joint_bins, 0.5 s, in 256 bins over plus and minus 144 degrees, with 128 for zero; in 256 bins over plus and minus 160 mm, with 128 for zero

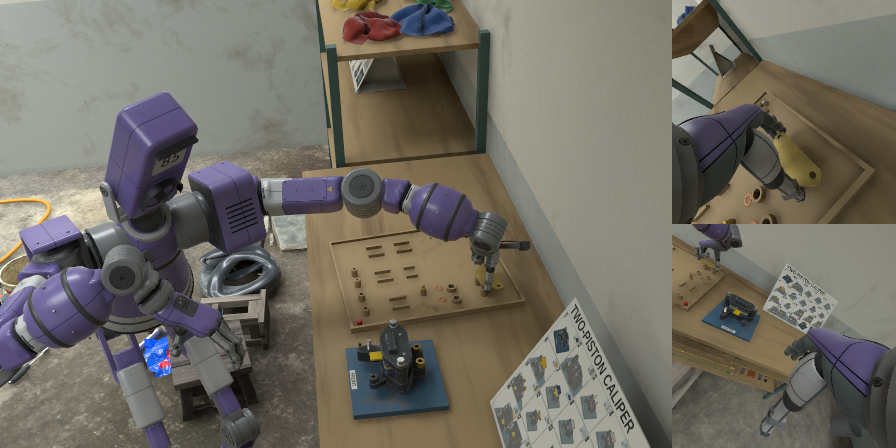R joints 130 42 -65 111 -88 81 -156, 482 -54 1089, 0 1 -100, 67 74 0, 96, tips 15 -12 123, 21 106 124, 4 106 125, -13 107 122. L joints -47 122 44 34 91 -91 113, 423 684 867, -2 -3 -100, 76 -65 0, 86, tips 15 3 125, 24 -99 126, 5 -98 125, -10 -40 62. Torso joints 343. Base. Camera 1479 -371 2014, -71 43 -55, 56 83 -7

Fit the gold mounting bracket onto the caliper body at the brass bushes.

128 128 128 128 128 128 128 255 128 128 128 128 128 128 128 128 128 128 128 128 132 127 127 130 126 126 128 181 128 127 128 128 129 128 128 128 128 128 127 126 128 128 128 128
